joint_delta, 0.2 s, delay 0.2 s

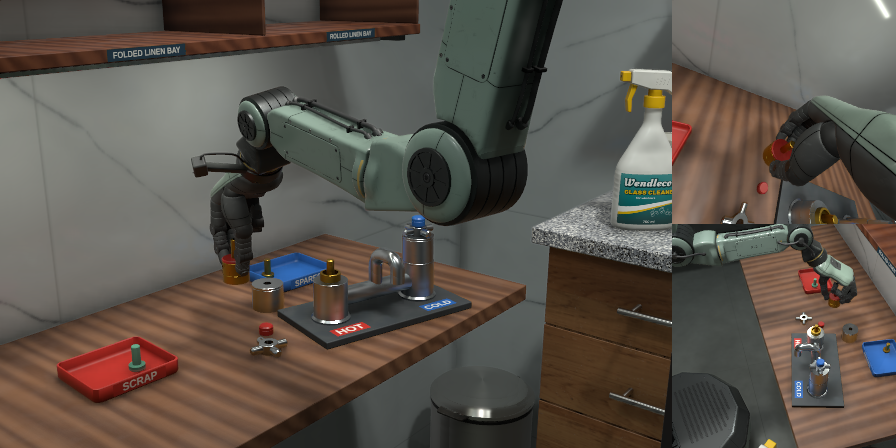R joints 22 7 91 -10 -62 16, 590 -217 115, 0 0 -100, 81 -59 0, 32, tips 20 29 149, 30 81 150, 8 79 150, -13 52 67. Torso joints 817. Camera -122 720 517, 48 -83 -29, -87 -49 -1

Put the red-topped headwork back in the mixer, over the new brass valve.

R579491526673487219485t502523494i498489497m499488496r500499500
